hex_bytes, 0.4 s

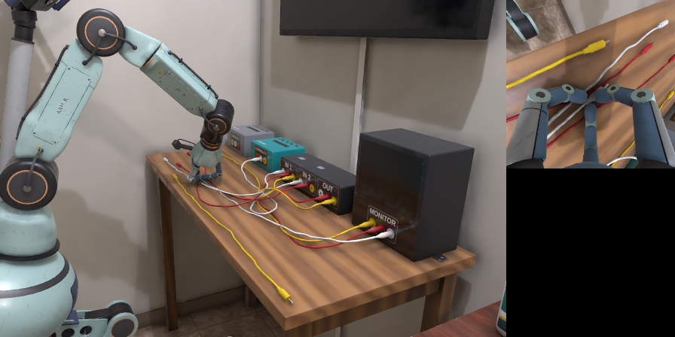R -165 427 1202, -31 84 45, 50 -26 83, 14, tips 0 -15 132, 13 8 133, -14 8 132. Base. Camera 436, 0 31 95, 100 -1 0

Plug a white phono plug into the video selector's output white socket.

7D6810822800800800FD18008387FD7B17DC8028427D4800800800800
